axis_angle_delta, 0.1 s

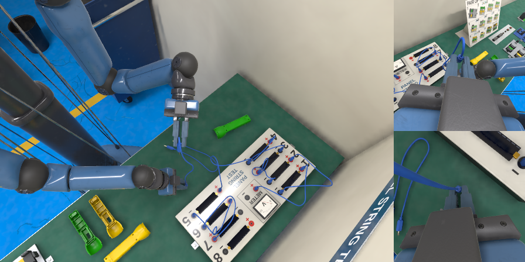R 471 121 37, 40 37 -84, 61 -79 -6, 11. L 452 164 362, 46 -77 -44, -86 -51 1, 12. Base. Camera 655 -33 1011, -26 35 -90, 82 58 -1

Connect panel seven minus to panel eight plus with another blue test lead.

right position: 0.0 0.0 1.3; rotation: -0.77 0.61 0.16 0.1; gripper: 0.0
left position: 0.1 0.0 0.0; gripper: 0.0
base: 0.0 0.0 0.0
